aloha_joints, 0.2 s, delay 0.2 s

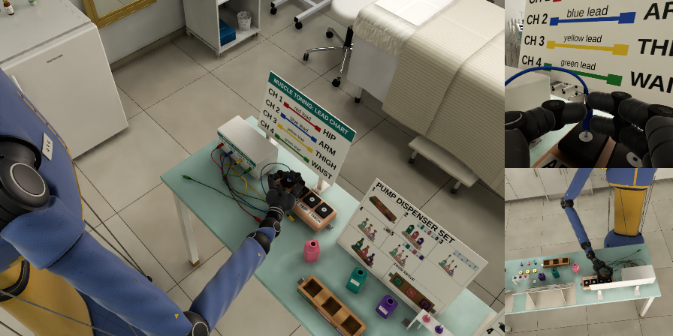R joints 30 34 -63 80 7 15 134, 888 -27 917, 67 74 -6, 74 -67 0, 1, tips 0 -14 160, 15 7 161, -15 12 161. Torso joints 932. Base. Camera 344 -920 2337, 24 55 -80, 92 -39 0
[0.518, 0.585, -1.094, 1.392, 0.116, 0.269, 2.331, 0.01, 0.000, -0.014, 0.160, 0.015, 0.007, 0.161, -0.015, 0.012, 0.161, 0.932, 0.000, 0.000, 0.000]

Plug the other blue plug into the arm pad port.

[0.514, 0.575, -1.094, 1.371, 0.117, 0.282, 2.325, 0.00, 0.000, 0.001, 0.150, 0.015, -0.005, 0.153, -0.015, -0.002, 0.153, 0.932, 0.000, 0.000, 0.000]
